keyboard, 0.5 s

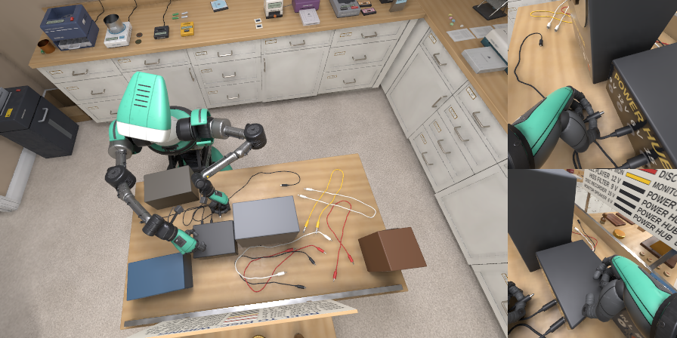R -281 997 142, 26 94 23, 66 0 -76, 17, tips 17 24 106, 17 69 108, 6 44 75, -10 40 66, -22 39 60. L -223 1083 273, -20 84 -50, -95 -29 -12, 1, tips 18 -35 106, 18 -57 108, 7 -45 62, -10 -43 56, -22 -42 51. Base. Camera 1110, -5 90 43, 100 5 0

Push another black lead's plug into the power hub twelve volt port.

R> f9 x1 L> x1
